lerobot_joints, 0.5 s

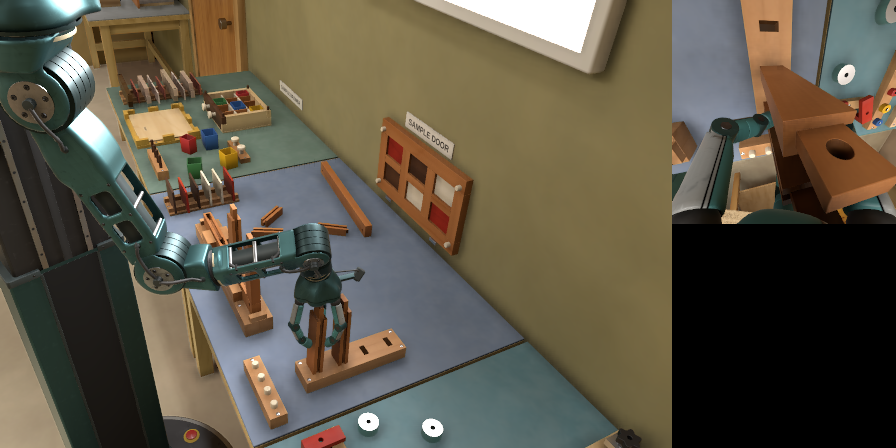R joints -46 15 92 26 -100 99, 352 302 117, 22 -12 -97, 63 -74 23, 26, tips 0 -19 152, 16 9 152, -22 13 153. Torso joints 816. Base. Camera 905 -250 939, -57 60 -57, 70 71 4
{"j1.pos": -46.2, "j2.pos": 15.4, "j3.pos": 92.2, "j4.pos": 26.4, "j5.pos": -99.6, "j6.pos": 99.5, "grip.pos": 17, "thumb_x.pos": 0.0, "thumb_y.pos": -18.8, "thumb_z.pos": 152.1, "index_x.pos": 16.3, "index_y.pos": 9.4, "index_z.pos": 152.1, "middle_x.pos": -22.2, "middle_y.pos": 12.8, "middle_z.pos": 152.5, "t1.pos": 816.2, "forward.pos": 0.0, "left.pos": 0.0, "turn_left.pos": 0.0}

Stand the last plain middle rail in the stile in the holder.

{"j1.pos": -46.2, "j2.pos": 16.0, "j3.pos": 94.7, "j4.pos": 26.6, "j5.pos": -102.3, "j6.pos": 100.9, "grip.pos": 0, "thumb_x.pos": 0.0, "thumb_y.pos": 3.8, "thumb_z.pos": 139.0, "index_x.pos": -14.5, "index_y.pos": -8.5, "index_z.pos": 129.9, "middle_x.pos": 12.8, "middle_y.pos": -7.2, "middle_z.pos": 128.5, "t1.pos": 816.3, "forward.pos": -0.1, "left.pos": 0.0, "turn_left.pos": 0.0}
